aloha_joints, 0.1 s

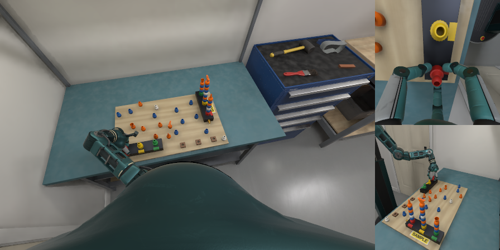R joints -49 25 72 -37 -81 -112, 435 307 63, -1 0 -100, -95 31 1, 28, tips 0 -23 152, 18 11 152, -20 11 152. Torso joints 810. Base. Camera 97 -4 839, 51 -3 -86, -5 -100 0
[-0.851, 0.433, 1.249, -0.639, -1.410, -1.960, 0.19, 0.000, -0.023, 0.152, 0.018, 0.011, 0.152, -0.020, 0.011, 0.152, 0.810, 0.000, 0.000, 0.000]

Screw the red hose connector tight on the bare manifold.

[-0.800, 0.341, 1.397, -0.415, -1.178, -2.464, 0.19, 0.000, -0.022, 0.152, 0.017, 0.010, 0.152, -0.020, 0.011, 0.152, 0.810, 0.000, 0.000, 0.000]
